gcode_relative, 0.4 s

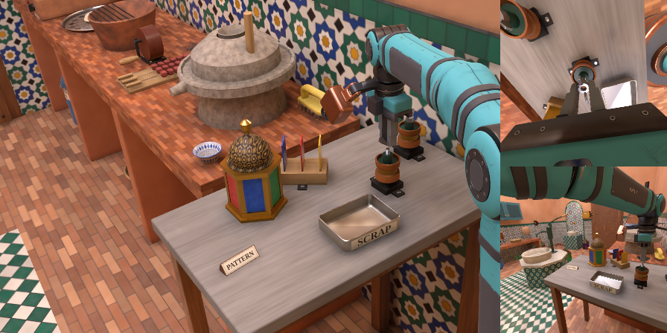R 585 -369 139, 0 0 -100, -95 31 0, 19. Camera -129 570 843, 67 -50 -54, -65 -75 -11

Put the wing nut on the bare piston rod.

G91 G1 X0.3 Y0.4 Z-2.8 A0.0 B0.0 C0.0 S0.4
